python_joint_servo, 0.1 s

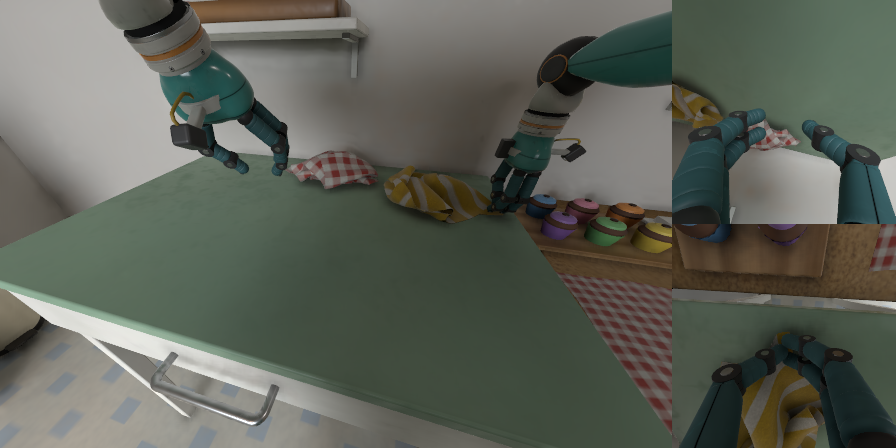R joints 72 46 -67 49 83 -75 -155, 600 -338 821, 5 -1 -100, -99 15 -5, 0, tips 0 -4 143, 12 6 146, -12 5 146. L joints 62 48 -49 109 52 -81 -27, 526 118 938, 47 -16 -87, 9 99 -14, 40, tips 0 29 146, 12 -28 147, -12 -28 147. Torso joints 487. Base. Head 0 36. Camera 196 0 1061, 81 0 -58, 0 -100 0
right.servo_j([1.252, 0.803, -1.175, 0.848, 1.440, -1.311, -2.707])
right.gripper.move(0.000)
right.move_thumb(0.000, -0.004, 0.143)
right.move_index(0.012, 0.006, 0.146)
right.move_middle(-0.012, 0.005, 0.146)
left.servo_j([1.077, 0.835, -0.859, 1.909, 0.910, -1.420, -0.471])
left.gripper.move(0.040)
left.move_thumb(0.000, 0.029, 0.146)
left.move_index(0.012, -0.028, 0.147)
left.move_middle(-0.012, -0.028, 0.147)
torso.move(0.487)
base.move(0.000, 0.000, 0.000)
head.move(-0.001, 0.621)

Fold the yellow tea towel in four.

right.servo_j([1.246, 0.794, -1.175, 0.836, 1.436, -1.303, -2.711])
right.move_thumb(0.000, 0.008, 0.138)
right.move_index(0.012, -0.003, 0.141)
right.move_middle(-0.012, -0.005, 0.141)
left.gripper.move(0.039)
left.move_thumb(0.000, 0.028, 0.146)
